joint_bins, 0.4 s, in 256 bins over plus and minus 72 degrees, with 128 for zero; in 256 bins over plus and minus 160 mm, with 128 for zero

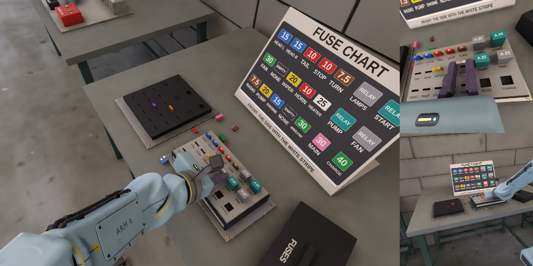R joints -91 15 -48 125 -110 39 -55, 470 279 64, 91 0 -42, 0 -100 -1, 18. Torso joints 313. Base. Camera 253 67 585, 37 51 -78, 82 -57 2

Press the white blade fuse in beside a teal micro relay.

129 130 129 129 126 127 132 34 128 128 128 128
